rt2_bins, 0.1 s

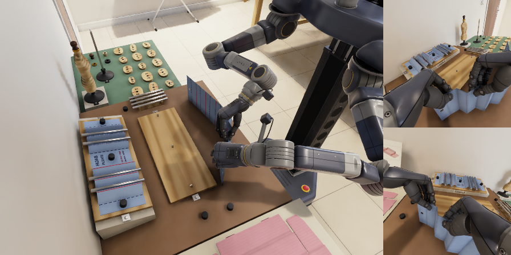R 486 109 134, 22 42 -88, 95 -28 11, 0, tips 15 43 123, 20 53 126, 2 52 125, -13 47 121, -28 49 109. L 536 164 134, -15 -45 -88, -87 49 -10, 0, tips 16 -41 124, 22 -52 126, 5 -50 126, -12 -47 122, -27 -49 109. Base. Camera 812 565 790, -26 -62 -74, -92 39 -1

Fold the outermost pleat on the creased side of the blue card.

0 128 128 128 128 128 128 255 127 123 131 128 131 130 128 130 130 128 128 128 128 128 128 128 128 128 128 128 128 255 127 142 134 130 119 132 128 125 130 128 127 129 128 128 128 128 128 128
